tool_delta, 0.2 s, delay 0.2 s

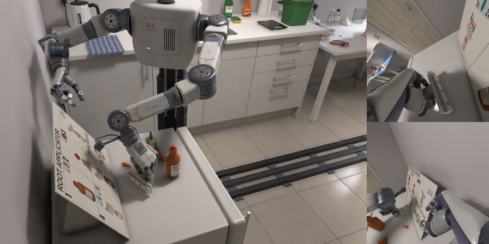R -367 559 917, 69 66 -32, -44 2 -90, 15, tips 15 26 124, 15 68 126, 6 43 74, -10 40 66, -21 39 59. L -109 749 736, 8 99 11, -77 -1 64, 17, tips 15 -25 124, 16 -70 125, 6 -44 68, -10 -40 60, -21 -39 55. Base. Camera 1638, 2 57 82, 100 -3 0

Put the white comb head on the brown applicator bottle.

R500500500500500500501t500500500i500500500m500500500r500500500l500500499 L512452469487516517486t506459482i507541480m500500496r500499497l500499498 B500500500
